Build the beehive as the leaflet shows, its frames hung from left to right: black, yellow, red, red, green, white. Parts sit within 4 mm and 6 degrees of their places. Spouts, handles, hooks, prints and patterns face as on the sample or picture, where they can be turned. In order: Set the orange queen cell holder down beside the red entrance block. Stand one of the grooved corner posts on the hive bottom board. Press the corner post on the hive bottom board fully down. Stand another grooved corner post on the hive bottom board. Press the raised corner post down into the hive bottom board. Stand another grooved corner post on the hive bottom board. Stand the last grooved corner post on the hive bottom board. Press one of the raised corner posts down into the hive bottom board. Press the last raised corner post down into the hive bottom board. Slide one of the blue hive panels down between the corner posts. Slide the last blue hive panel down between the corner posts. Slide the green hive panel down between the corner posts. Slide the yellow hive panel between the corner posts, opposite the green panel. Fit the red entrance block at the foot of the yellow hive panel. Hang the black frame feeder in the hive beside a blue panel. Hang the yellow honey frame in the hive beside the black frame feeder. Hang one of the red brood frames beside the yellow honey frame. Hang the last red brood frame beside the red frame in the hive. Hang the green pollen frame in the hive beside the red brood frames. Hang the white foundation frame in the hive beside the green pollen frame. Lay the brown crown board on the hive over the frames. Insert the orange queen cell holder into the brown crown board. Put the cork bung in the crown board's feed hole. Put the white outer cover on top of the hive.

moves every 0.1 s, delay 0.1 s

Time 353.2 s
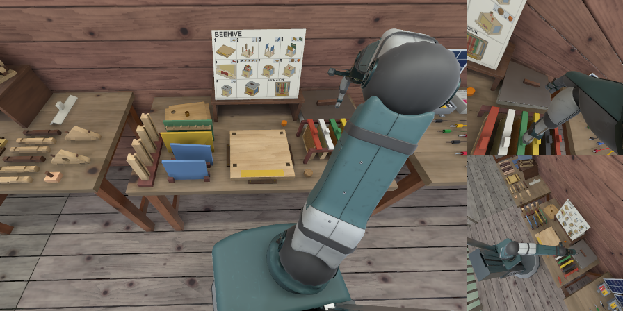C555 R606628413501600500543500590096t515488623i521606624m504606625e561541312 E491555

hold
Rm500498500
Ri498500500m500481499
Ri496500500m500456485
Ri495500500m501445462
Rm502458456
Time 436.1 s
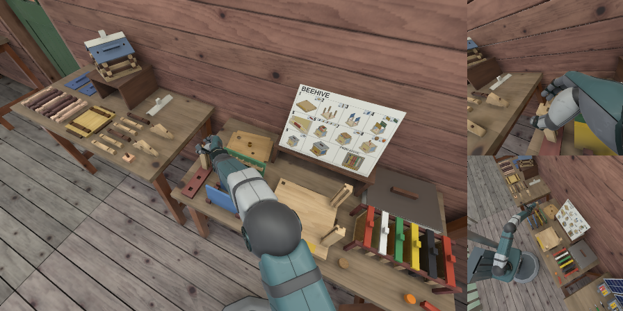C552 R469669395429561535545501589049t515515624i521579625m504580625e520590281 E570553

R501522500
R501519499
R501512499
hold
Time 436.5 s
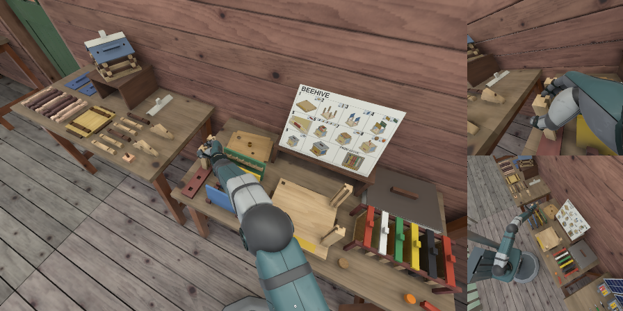C552 R469678396429561535545501589049t515515624i521579625m504580625e519598283 E570553

R501500500
hold
hold
R500499500501500501500
R500498501
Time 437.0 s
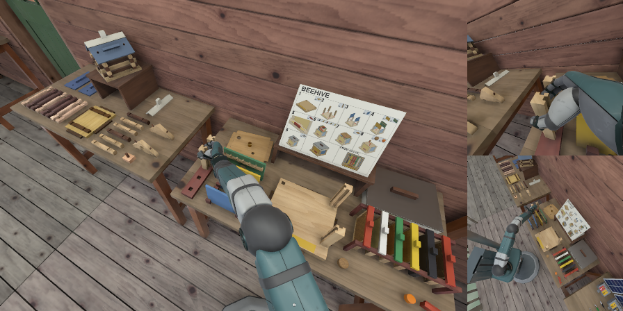C552 R469679396429561536545501589049t515515624i521579625m504580625e519599283 E570553

hold
hold
hold
Rt502514501i500490501m500489501
Rt501517501i501488500m499487499
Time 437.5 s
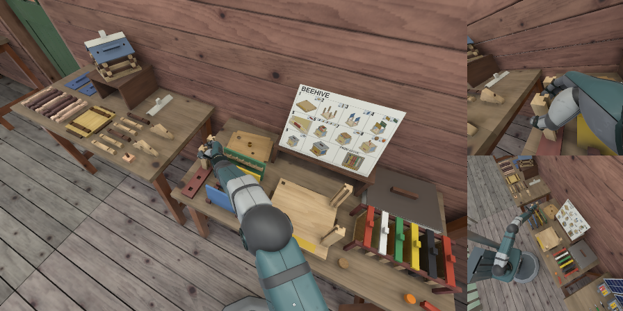C552 R469679396429560536546500589049t515515624i521579625m504580625e519599283 E570553

Rt503529494i501483497m500484495
Rt504530491i500483496m500484494
Rt504530489i500484495m501485493
Rt503531487m501485493
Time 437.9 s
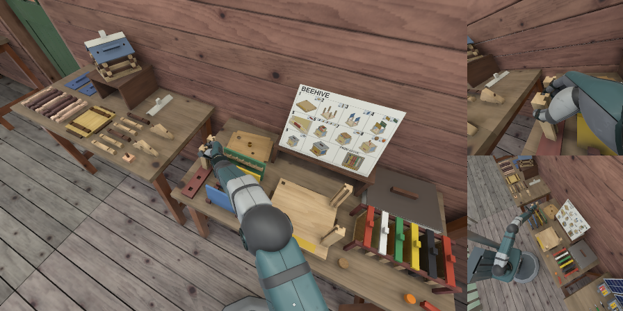C552 R469679396429560536546500589024t517529625i522569625m504567624e519599283 E570553

Rt502531486i500484495m501485493
hold
hold
R500490500
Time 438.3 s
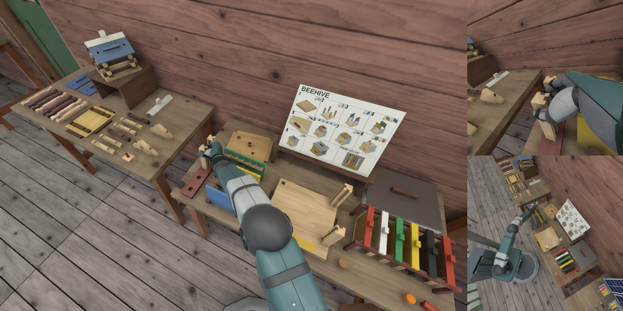C552 R469679396429560536546500589023t518530624i524569625m505567624e519599283 E570553

R500480500
R500470500
R500463499
R501454500
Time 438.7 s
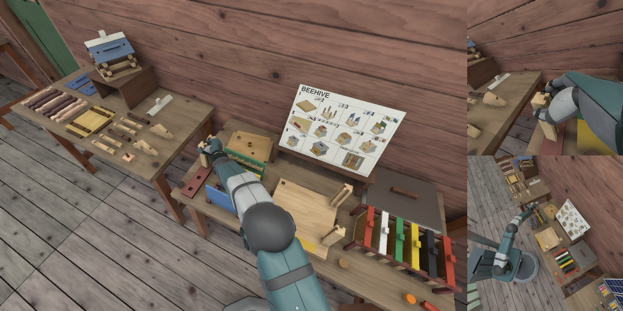C552 R469672396429560536546500589023t518530624i525569625m505567624e519594282 E570553

R503449499499500500500
R512449496500501500500
R523453492500503500500
R534461488500504500500
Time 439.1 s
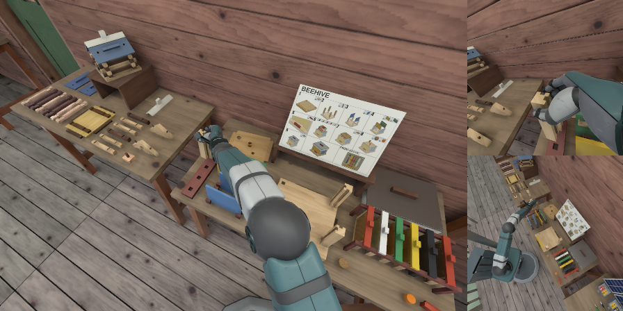C552 R471652396429560537546500589023t518530624i525569625m505567624e522579277 E570553

R541468485499505500500
R546476483499506500500
R548481483500506500500
R550484483500506499500
